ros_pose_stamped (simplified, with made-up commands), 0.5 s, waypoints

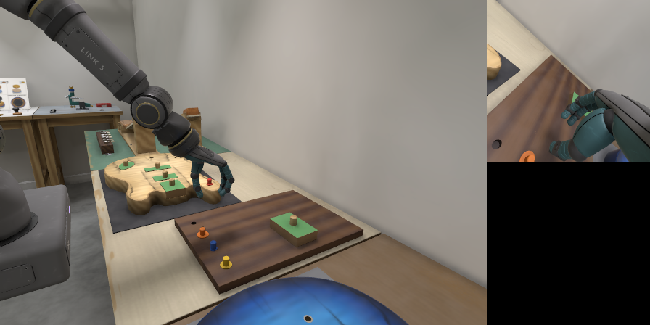R 453 -67 115, 1 0 -100, 98 -20 1, 34, tips 12 16 105, 20 63 106, 6 63 105. Base. Camera 230 -580 368, 48 82 -32, 86 -50 2
pose: {position: {x: 0.4534, y: -0.0670, z: 0.1149}, orientation: {x: 0.774, y: 0.633, z: 0.006, w: 0.002}}
gripper: {position: 0.0345}
thumb: {thumb_x: 0.0121, thumb_y: 0.0157, thumb_z: 0.1046}
index: {index_x: 0.0204, index_y: 0.0630, index_z: 0.1055}
middle: {middle_x: 0.0056, middle_y: 0.0625, middle_z: 0.1052}
base: {forward: 0.0000, left: 0.0000, turn_left: 0.000}

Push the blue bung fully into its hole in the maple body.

pose: {position: {x: 0.4288, y: -0.1285, z: 0.0722}, orientation: {x: 0.815, y: 0.579, z: -0.001, w: 0.000}}
thumb: {thumb_x: 0.0123, thumb_y: 0.0152, thumb_z: 0.1046}
middle: {middle_x: 0.0057, middle_y: 0.0626, middle_z: 0.1052}
